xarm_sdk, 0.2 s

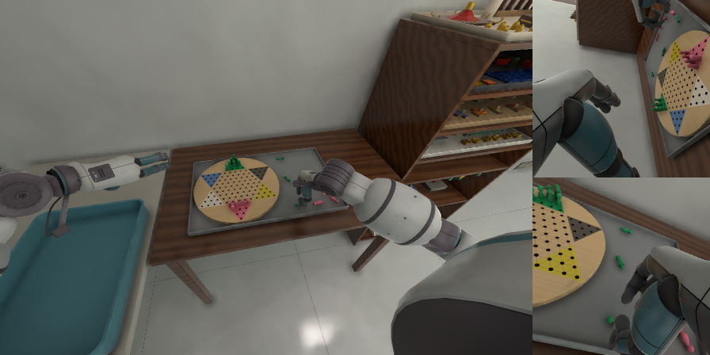R 555 -364 69, 2 16 -99, 90 -43 -6, 9, tips 24 38 133, 26 79 135, 9 54 93. L 730 113 266, 72 -24 -66, 12 97 -22, 119, tips 21 14 152, 30 -130 154, 6 -130 154. Base. Camera 187 -35 684, 62 -30 -72, -44 -90 0
right.set_servo_cartesian([554.5, -364.1, 68.8, -176.7, -8.6, 63.7])
right.set_gripper_position(62)
right.move_thumb(24.2, 37.6, 133.2)
right.move_index(26.1, 79.1, 134.9)
right.move_middle(8.9, 54.4, 92.9)
left.set_servo_cartesian([730.0, 112.7, 266.3, -161.8, 46.3, -173.7])
left.set_gripper_position(850)
left.move_thumb(21.4, 13.6, 151.9)
left.move_index(29.9, -129.7, 153.6)
left.move_middle(5.8, -130.2, 154.5)
base.move(0.0, 0.0, 0.0)

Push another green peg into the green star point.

right.set_servo_cartesian([539.3, -390.8, 54.0, -169.7, -0.9, 63.2])
right.set_gripper_position(64)
right.move_thumb(24.1, 38.4, 133.2)
right.move_index(26.1, 79.0, 134.8)
right.move_middle(8.9, 54.5, 93.0)
left.set_servo_cartesian([730.3, 112.5, 266.1, -161.8, 46.3, -173.7])
left.move_thumb(21.4, 13.5, 151.9)
left.move_index(29.9, -129.6, 153.6)
left.move_middle(5.8, -130.1, 154.5)
base.move(-0.1, 0.0, 0.0)
